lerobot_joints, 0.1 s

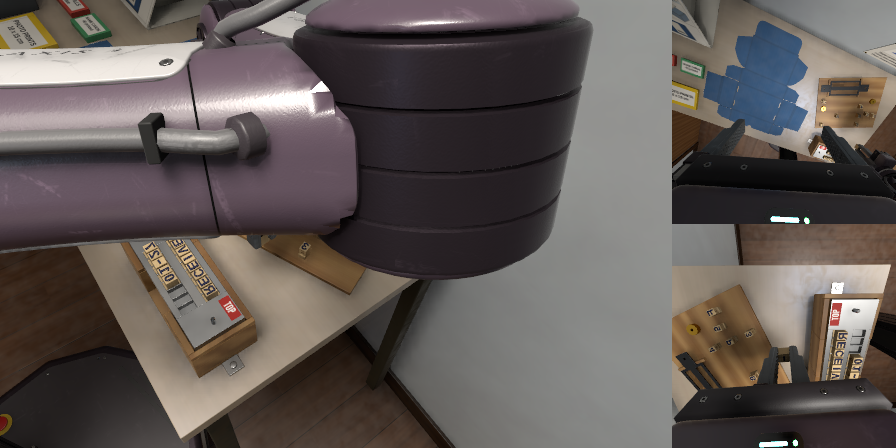R joints 104 51 -125 120 -65 -4 -108, 390 -218 121, 1 0 -100, -99 13 -1, 15. L joints 134 13 -133 73 -76 49 144, 571 153 396, 0 0 -100, 9 -100 0, 110. Torso joints 789. Base. Camera 145 -501 635, 51 34 -79, 64 -76 8
{"right_j1.pos": 104.2, "right_j2.pos": 51.2, "right_j3.pos": -124.8, "right_j4.pos": 119.8, "right_j5.pos": -64.9, "right_j6.pos": -4.2, "right_j7.pos": -107.6, "right_grip.pos": 14, "left_j1.pos": 134.1, "left_j2.pos": 13.3, "left_j3.pos": -133.3, "left_j4.pos": 72.7, "left_j5.pos": -76.2, "left_j6.pos": 49.3, "left_j7.pos": 143.6, "left_grip.pos": 100, "t1.pos": 788.9, "forward.pos": 0.0, "left.pos": 0.0, "turn_left.pos": 0.0}

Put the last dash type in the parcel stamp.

{"right_j1.pos": 103.6, "right_j2.pos": 52.7, "right_j3.pos": -125.2, "right_j4.pos": 130.6, "right_j5.pos": -65.8, "right_j6.pos": -9.1, "right_j7.pos": -96.8, "right_grip.pos": 0, "left_j1.pos": 134.2, "left_j2.pos": 13.2, "left_j3.pos": -133.4, "left_j4.pos": 72.5, "left_j5.pos": -76.3, "left_j6.pos": 49.5, "left_j7.pos": 143.4, "left_grip.pos": 100, "t1.pos": 787.4, "forward.pos": 0.1, "left.pos": 0.0, "turn_left.pos": 0.0}
